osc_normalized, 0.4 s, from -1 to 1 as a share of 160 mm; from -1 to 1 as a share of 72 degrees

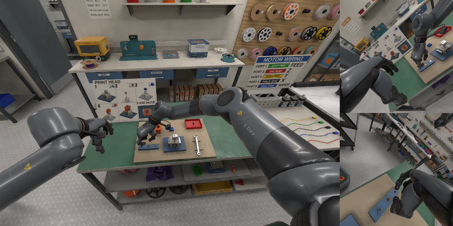R 585 11 71, 0 0 -100, -18 98 0, 8, tips 17 29 107, 25 63 109, 6 44 75, -13 40 67. L 482 159 263, 0 0 -100, -99 15 0, 69, tips 17 -4 124, 27 -89 125, 6 -90 125, -13 -40 66. Camera 132 -17 668, 73 -17 -66, -22 -98 0

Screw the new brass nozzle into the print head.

[0.003, 0.008, -0.097, 0.005, 0.000, 0.012, 0.82, 0.000, 0.000, 0.000, 0.000, 0.000, 0.000, 0.000, 0.000, 0.000, 0.000, 0.000, 0.000, 0.000, -0.001, 0.000, 0.000, 0.000, 0.000, -0.43, 0.000, 0.000, 0.000, 0.000, 0.000, 0.000, 0.000, 0.000, 0.000, 0.000, 0.000, 0.000]
